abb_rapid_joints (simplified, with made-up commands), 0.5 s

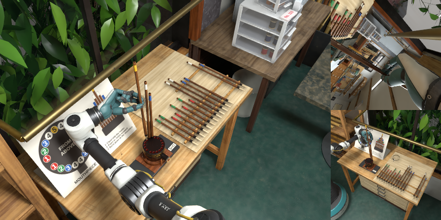R joints 48 10 45 -89 -101 -3, 476 -476 332, -82 -57 7, 58 -82 5, 4, tips 15 38 124, 23 56 126, 6 57 125, -10 42 56, -22 41 51. Torso joints 360. Base. Camera -34 32 1136, 40 -51 -76, -79 -62 0
MoveAbsJ [47.9,10.3,45.4,-88.6,-100.5,-3.0], v10, fine, tool0;
g_MoveTo 3.9;
Set_thumb [14.7,37.8,124.4];
Set_index [23.2,56.2,126.0];
Set_middle [6.4,57.1,125.4];
Set_ring [-10.4,42.4,56.1];
Set_little [-21.9,41.4,51.3];
Set_torso [360.0];
Set_base [0.0,0.0,0.0];

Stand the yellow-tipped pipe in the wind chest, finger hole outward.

MoveAbsJ [47.0,10.4,46.3,-88.4,-100.1,-3.1], v10, fine, tool0;
g_MoveTo 0.0;
Set_thumb [16.3,53.0,118.7];
Set_index [21.8,48.4,123.3];
Set_middle [6.1,50.9,122.6];
Set_ring [-10.6,42.6,55.8];
Set_little [-21.3,40.6,51.9];
Set_base [0.1,0.2,0.0];
